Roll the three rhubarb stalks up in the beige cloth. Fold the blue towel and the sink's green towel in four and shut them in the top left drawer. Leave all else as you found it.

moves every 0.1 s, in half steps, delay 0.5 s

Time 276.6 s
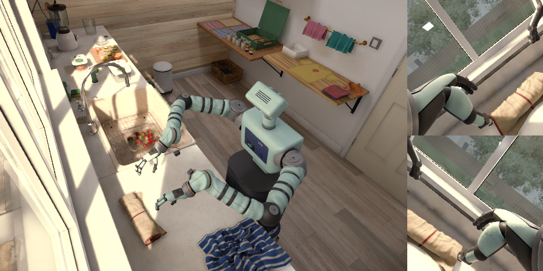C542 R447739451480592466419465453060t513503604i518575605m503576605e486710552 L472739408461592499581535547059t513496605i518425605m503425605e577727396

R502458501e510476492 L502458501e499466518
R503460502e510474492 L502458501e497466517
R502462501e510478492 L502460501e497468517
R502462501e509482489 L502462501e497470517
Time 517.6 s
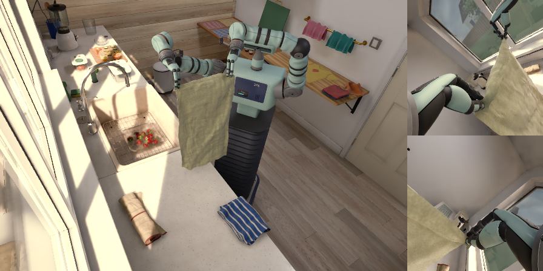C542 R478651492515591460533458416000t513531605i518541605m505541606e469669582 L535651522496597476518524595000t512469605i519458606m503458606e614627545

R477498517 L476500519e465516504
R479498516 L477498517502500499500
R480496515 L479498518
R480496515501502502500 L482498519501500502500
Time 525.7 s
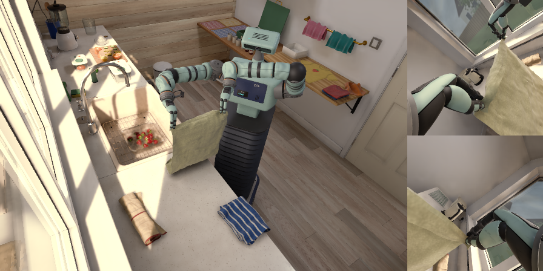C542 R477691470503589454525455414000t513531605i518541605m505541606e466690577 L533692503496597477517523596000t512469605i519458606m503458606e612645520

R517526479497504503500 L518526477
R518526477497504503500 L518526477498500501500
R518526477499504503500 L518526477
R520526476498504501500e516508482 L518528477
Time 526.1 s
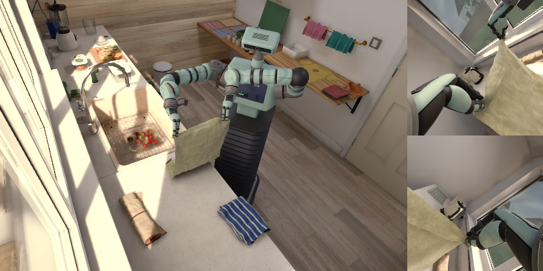C542 R480697465501589454523455414000t513531605i518541605m505541606e468693574 L536698497496597477517523596000t512469605i519458606m503458606e615649516

R518526477497504503500 L518528477
R518526477497504503500 L518526477
R518528477497504503500 L518528477
R518528477497506503500 L518528477
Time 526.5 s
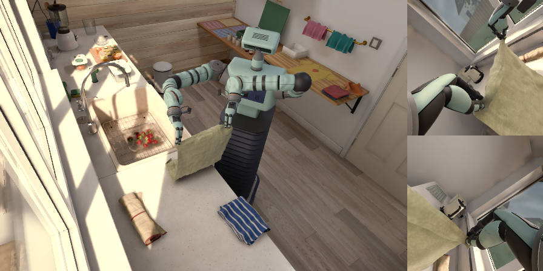C542 R484704460498588453522454414000t513531605i518541605m505541606e470696570 L539704492496597476517524596000t512469605i519458606m503458606e618652512

R518526477 L518526477497500499500
R516524478498504501500 L519524479
R515524480499504503500 L517524479
R515522480497504503500 L515524480
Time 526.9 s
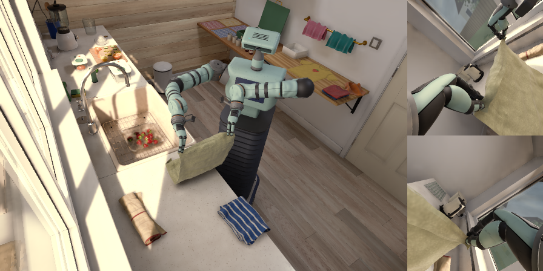C542 R487711454495587451520453414000t513531605i518541605m505541606e474698566 L542711486495597477517524596000t512469605i519458606m503458606e621657508

R515522480497504503500 L514522481
R513520484499504503500 L514520483
R513518485498504501500 L513518485
R512516488 L511516486
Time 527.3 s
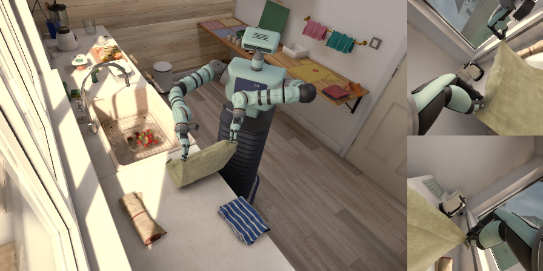C542 R490717448492587451518453414000t513531605i518541605m505541606e478701562 L546718480496597476517525595000t512469605i519458606m503458606e624661505

R509512492499502503500 L509512490
R507506497 L507504495
L504498500
hold
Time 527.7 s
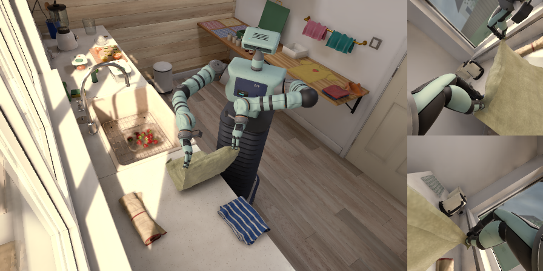C542 R493722444489586450516452414000t513531605i518541605m505541606e483703558 L548723476496597476517525595000t512469605i519458606m503458606e626665503

hold
hold
hold
R501496502
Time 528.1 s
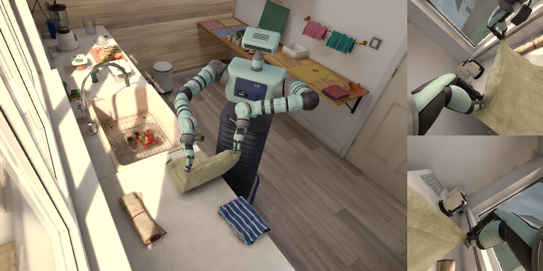C542 R494725442488586450516452414000t513531605i518541605m505541606e485704557 L550725474496597476517525595000t512469605i519458606m503458606e627667502

hold
hold
hold
hold
hold
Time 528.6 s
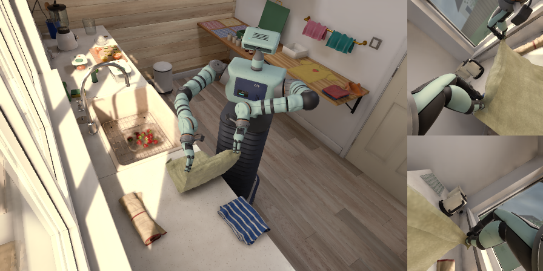C542 R494725442488586450516452414000t513531605i518541605m505541606e485704557 L550725474496597476517525595000t512469605i519458606m503458606e627667502

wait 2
R501502508 L501502508
R500508515502498499500 L500508515
R497512519504498498500 L499512518
R498514520504498498500 L497514519502500499500
R496514521 L496514521
R496516521504498500500 L498514520503500501500
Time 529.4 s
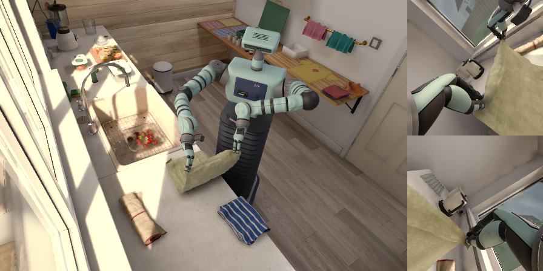C542 R494725442488586450516452414000t513531605i518541605m505541606e485704557 L550726474496597476517525595000t512469605i519458606m503458606e627667502

R497516523504496500500 L498516520
R497516523504496498500 L497518523502500499500
R494518522504496498500 L495518524502500499500
R493518523506496499500 L493518523
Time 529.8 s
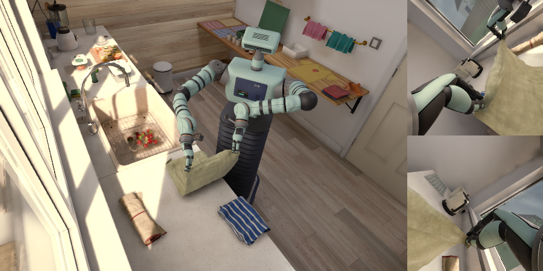C542 R493728446489587452516453413000t513531605i518541605m505541606e481706560 L549729478496597476517524596000t512469605i519458606m503458606e625668502

R491518524506498499500 L490518522502500499500
R491520524506498499500 L490518522504500498500
R489520524506496499500 L491520524504500500500
R487520525506496499500 L490522526
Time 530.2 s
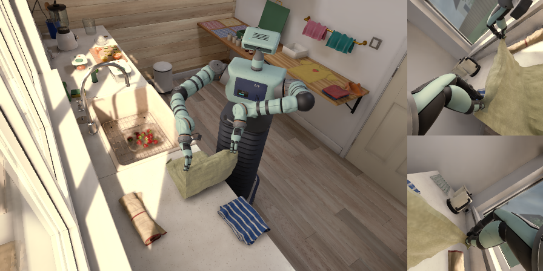C542 R492733450491588454519456412000t513531605i518541605m505541606e478708563 L547734483496597478517523596000t512469605i519458606m503458606e622669502

R488522527506496499500 L488522527502500499500
R486522528506496499500 L486522528504500498500
R486522528506496499500 L485524531504500500500
R484524529506496499500 L487524530504500500500
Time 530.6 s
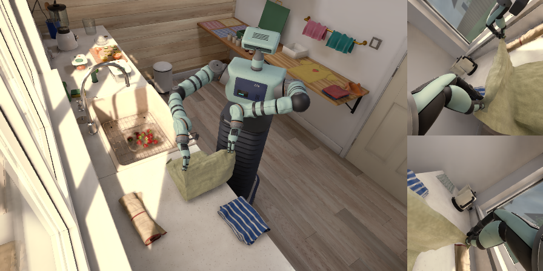C542 R489738455493591458520460410000t513531605i518541605m505541606e475710567 L545739487497598480517520596000t512469605i519458606m503458606e617671502

R487524530508496499500 L487522530
R487522530508498499500 L487524530504500500500
R487522530508498499500e489500516 L487524530
R486524528509496500500 L487524530502500499500
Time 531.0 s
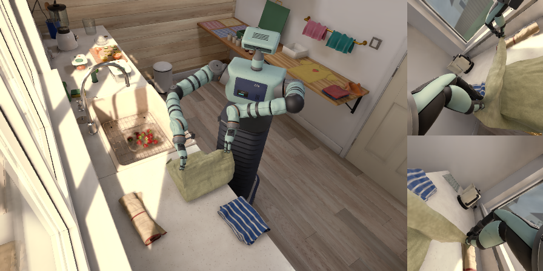C542 R486744461495593462523465409000t513531605i518541605m505541606e471712571 L541745493497598482517518597000t512469605i519458606m503458606e611674503

R486522528507496501500 L488522527504500498500
R486520528506496499500 L488520527
R488520527508496499500 L489520529503502501500
R488520527508496499500 L488522527504500500500
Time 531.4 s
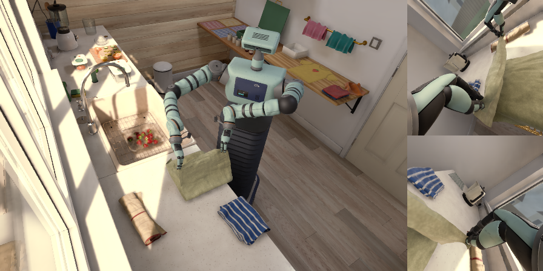C542 R482750467496595468524470408000t513531605i518541605m505541606e468713575 L537751500497599485517515597000t512469605i519458606m503458606e605677505

R486520528507496501500 L488522527504500500500
R486520528507496501500 L487520530
R489520529508496499500 L487520530503500501500
R487520530508496499500 L487520530504500500500
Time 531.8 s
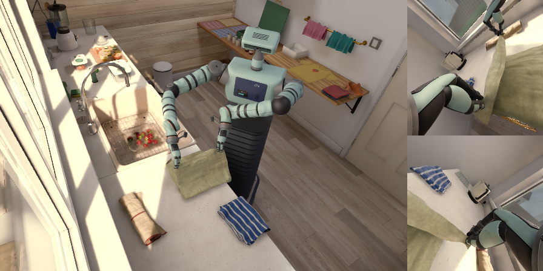C542 R479756473498596473527475407000t513531605i518541605m505541606e466714579 L534756506498599487517513598000t512469605i519458606m503458606e599680507

R486518528508498499500 L487520530504500500500
R487518525509498500500 L488520527504500498500
R489518524507496501500 L490518526504500498500
R489516524506496499500 L489516524
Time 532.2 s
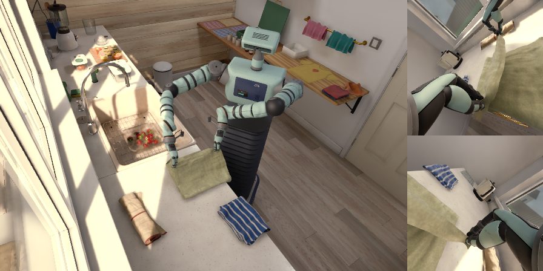C542 R475761480499598478530480407000t513531605i518541605m505541606e464716583 L530762512498599490517511598000t512469605i519458606m503458606e593684510

R489516524508496499500 L490516522503500501500
R490516522509496500500 L492516521504500500500
R493514518507496501500 L492516521
R495514518506496499500 L494514520503502501500
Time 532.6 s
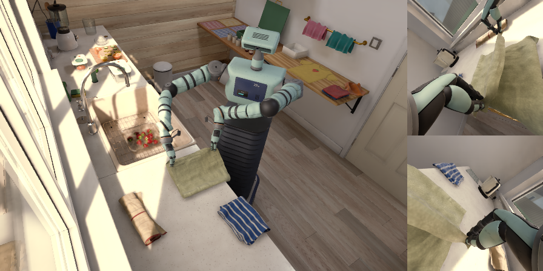C542 R472766486500599484532485406000t513531605i518541605m505541606e463717586 L527767518499600493517507598000t512469605i519458606m503458606e588688513

R494512516508496499500 L495514518504502500500
R493512514508498499500 L494512516504500500500e493524505
R495510513506498499500 L495510513
R497506512504498500500 L498508510502500499500
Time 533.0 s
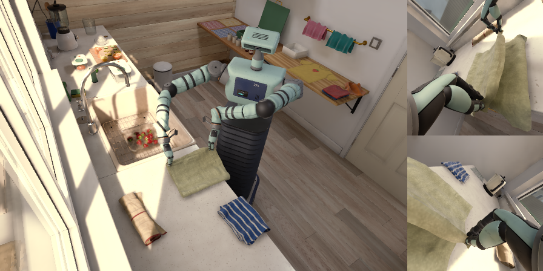C542 R469770490500599490535490407000t513531605i518541605m505541606e462718588 L524771523500600495517505598000t512469605i519458606m503458606e585692516

R499502507503498501500 L501504506
hold
hold
hold
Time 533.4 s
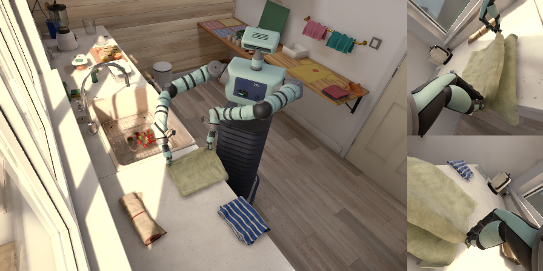C542 R467774494502600495537495407000t513531605i518541605m505541606e462719588 L522774526500600497517503598000t512469605i519458606m503458606e583696517

hold
R502502504503500501500 L502500504
R500506509503498501500 L499506507503500501500
R498510510503496501500 L498508510
R498512510503496503500 L498510510
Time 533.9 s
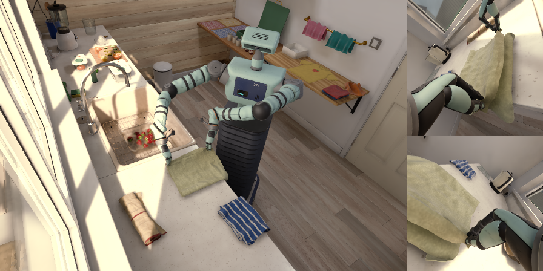C542 R466775494502600496538496407000t513531605i518541605m505541606e463719588 L522775526500600498517502599000t512469605i519458606m503458606e583696518

R500512509 L500512509
R501512506503498501500 L501512508502500499500
R502512505503496501500 L501512506
R503514503 L500512504
R503516503500496500500 L500514504
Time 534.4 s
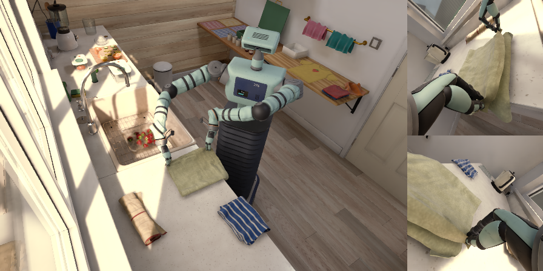C542 R466777496501600499540498408000t513531605i518541605m505541606e463720588 L521777528500600499517501599000t512469605i519458606m503458606e582699519

R502514504 L502514504
R502512504498498501500 L502512504
R503508503498498501500 L502508504t503477491i497514494m501508496e504522498
R505504502500498500500t502514494i499493497m499500498 L503504503t502485494i498507497m501502498e504520498
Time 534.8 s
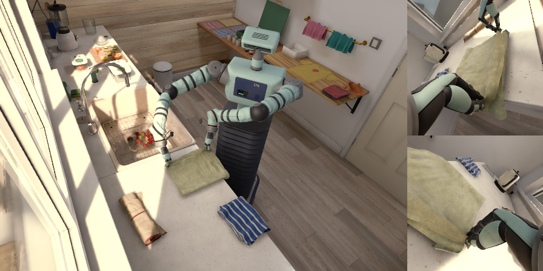C542 R465781497500600500542500409000t513531605i518541605m505541606e464722588 L520781529500600500517500599000t512469605i519458605m503458606e581701520

Rt500498499i500510502m499512500 Lt501501498i499490501m501490499e502508499
Rt500487499i500519500m499517500 Lt500513499i499481500m501482500
Rt501484500i500520501m500515500 Lt500515500i500480500m500484500
R501496502i500517498m500513499 Li500486498m500487500
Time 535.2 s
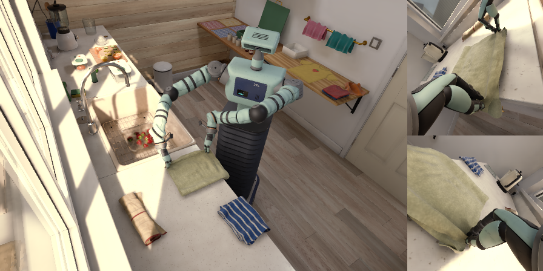C542 R465784497500600500544499410000t513531605i518541605m505541606e464725588 L520784530500600500517500599000t512469605i519458605m503458606e581705520

Rt500493500i500511498m500507499 Lt500507500i500492498m500495499
Rm500503500 Lt500502500i500497500m500498500
Ri500500501
hold
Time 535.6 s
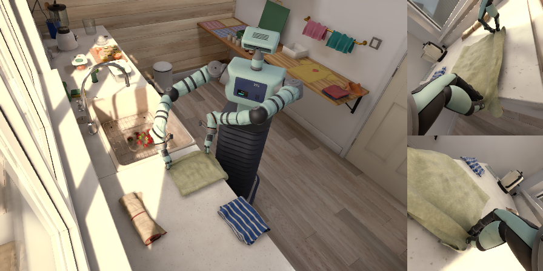C542 R465785497500600500544500410012t513527604i517551606m504553606e465725587 L520785530500600500517500599013t513473604i518449607m504446605e581706520

Ri500497501
Rt500505500i500499500m500499500
Rt501511498i500496499m500497499
Rt501513498i500495499m500496499
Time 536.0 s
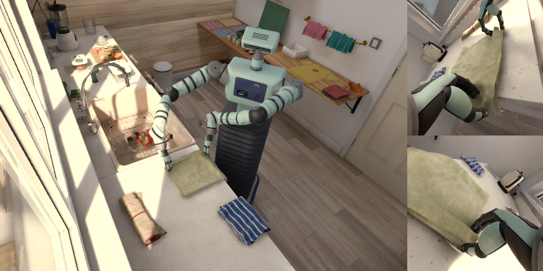C542 R465785497500600500544500410034t513517604i518565604m504562605e465725587 L520785530500600500517500599032t513483604i518438605m504438605e581706520

Rt500508498i500496499
Rt500502500i500499500m500498500
Rt499489502i500503501m500504501
Rm500504501
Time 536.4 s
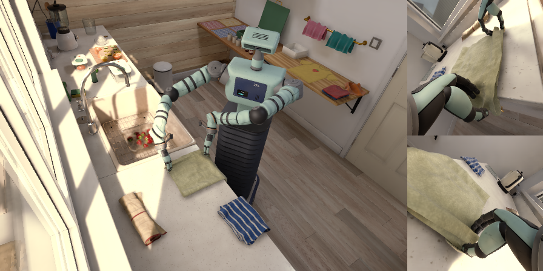C542 R465785497500600500544500410030t513518604i517562605m504561605e465725587 L520785530500600500517500599032t513483605i518438606m504438605e581706520

hold
hold
L501496502
hold
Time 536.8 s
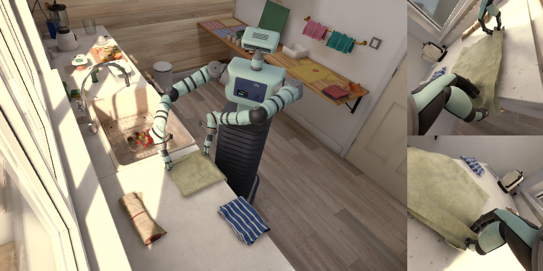C542 R465785497500600500544500410018t513528603i517558605m504558604e465725587 L520785530500600500517500599032t513483605i518438606m504438605e581706520

hold
hold
R503490503t500498500i500503500m500502500 L503490503t500502500i500498500m500498500
R503482503500502500500 L503484503500502500500
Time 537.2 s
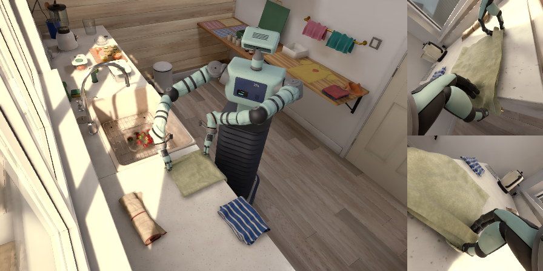C542 R465785497500600500544500410031t513517605i517561605m504561605e465725587 L520785530500600500517500599032t513483605i518438606m504438605e581706520

R503478503i500502500 L504478505
R504476505500504500500 L504476505500502500500
R504472505 L504476505500504500500
R502472505500504500500t500498500i500502500m500502500 L506476504500506500500t500502500i500498500m500498500
R505472511500508500500t500493500i500507500m500507500 L508474503498506501500t500507500i500493500m500493500
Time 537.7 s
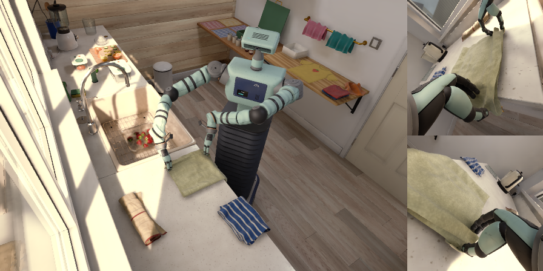C542 R465784498500600500544500410034t512516605i517563605m504563605e464724588 L520783530500600500518500598034t513484605i518437606m504437605e581704520

R507470516501514502500m500507500e484472522 L510474502500510500500
R510466522500520500500e480464530 L514474503500514500500
R511464530500524500500 L516472502500516500500
R513464534500526500500 L518472501500516500500
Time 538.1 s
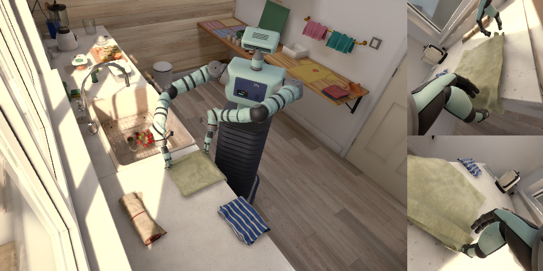C542 R465779498500600500541500409036t512515605i518564605m504564605e462721590 L520779531500600500521500598036t513485605i518436606m504436605e582701519

R514466533499526498500 L518474501500518500500
R513470529500522500500 L515476500500516500500
R510476524502518499500 L511480500500512500500
R507484512 L507488501500506500500
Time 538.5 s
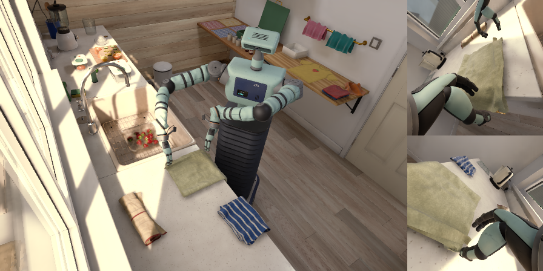C542 R466772503500600500527500404049t512509605i518570605m504570605e458714597 L522773531500600500530500595049t512491605i518429606m503430605e585697515

R503492503500504500500
hold
hold
hold
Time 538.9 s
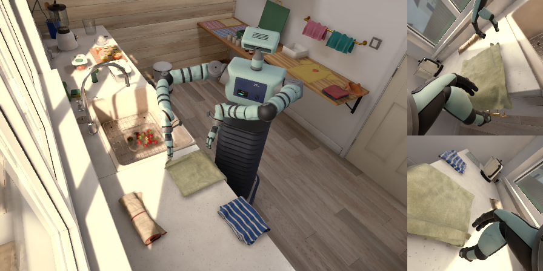C542 R469766509500600500510500401049t512509605i518570605m504570605e455707603 L525768531500600500541500591049t512492605i518429606m503430605e589693512

B502504493
B505511482
B508518469
B511524457
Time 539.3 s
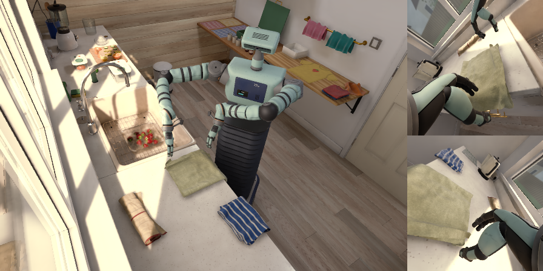C542 R469766510500600500509500400049t512509605i518570605m504570605e455707604 L525768531500600500542500591049t512492605i518429606m503430605e589693512

B514530446
B517534438
B519537432
B520540428
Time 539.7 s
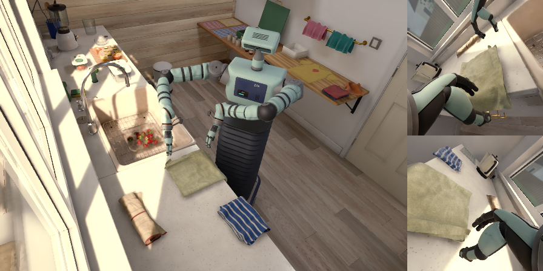C542 R467766513500600500503500400049t512509605i518570605m504570605e458707607 L524768532500600499547500589049t512492605i518429606m503430605e588693508

B520541427
B520540428
B519538431
L503498500 B517535437
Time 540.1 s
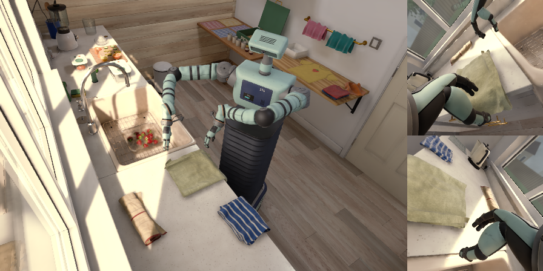C542 R463766523500600500485500401049t512509605i518570605m504570605e471707618 L523768531500600500562500578049t512492605i518429606m503430605e580693496

B515531445
B512525454
B509519465
B506513478
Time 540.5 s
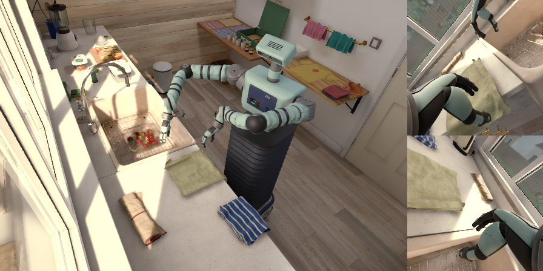C542 R460766537500600500463500407049t512509605i518570605m504570605e489707628 L520768531500600500578500563049t512492605i518429606m503430605e568693485

B502506491
hold
hold
hold
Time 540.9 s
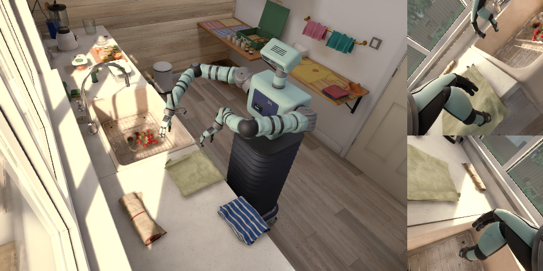C542 R459766546500600500450500413049t512509605i518570605m504570605e502707632 L518768531500600500586500551049t512492605i518429606m503430605e559693479

hold
hold
hold
hold
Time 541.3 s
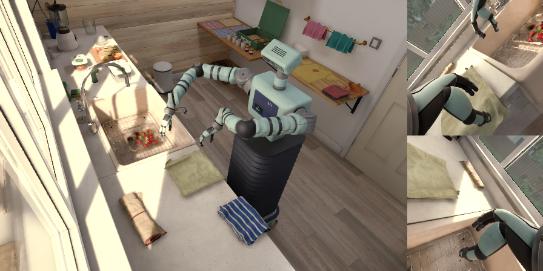C542 R460766548500600500449500414049t512509605i518570605m504570605e504707632 L518768532500600500587500549049t512492605i518429606m503430605e559693479

hold
R524500503496502502500t500498500i500501500m500502500 L514500488498502503500t500502500i500499500m500498500
R547502502495504504500t500494500i500505500m500505500 L525502473496504507500t500505500i500495500m500495500
R563502503492504505500 L531504463498504508500t500505500m500495500
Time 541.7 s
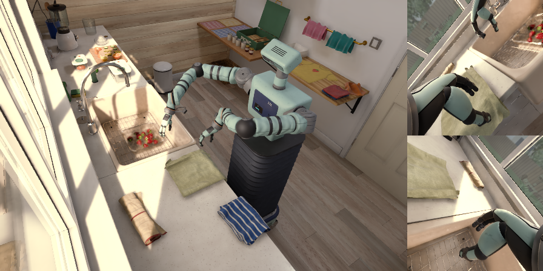C542 R460766547500600500449500414049t512509605i518570605m504570605e504707632 L518768532500600500587500549049t512492605i518429606m503430605e559693478

R570502504492504505500 L534504458498504508500
R575506507492504505500 L538506455495506509500
R578508506490506506500 L538506455494506510500
R579506505490506506500 L538506455494506510500
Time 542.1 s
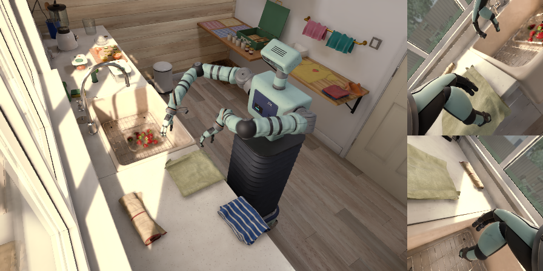C542 R464766548498600498447497415052t512507605i518572606m503572605e505707635 L520769529497600498588503548052t512493605i518428606m503428605e559693476

R579506505490506506500 L539508453494506510500
R578508502489506507500 L541510454493506512500e521522457
R577510499488506509500 L539510458493506512500e526540452
R575510495488506509500 L536510463495506513500e530548453
